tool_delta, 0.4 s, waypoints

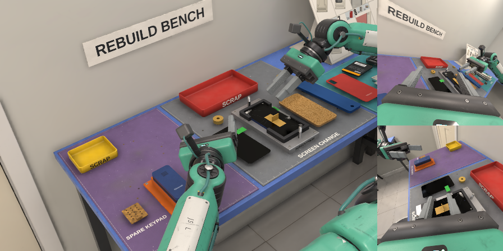R 164 612 965, -74 55 -37, -40 8 91, 35. L -13 574 788, 8 6 99, 97 -22 -7, 89. Base. Camera 719, -6 58 81, 99 11 0

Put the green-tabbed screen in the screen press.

R477496524511481481500 L466526564524474494500 B500500500
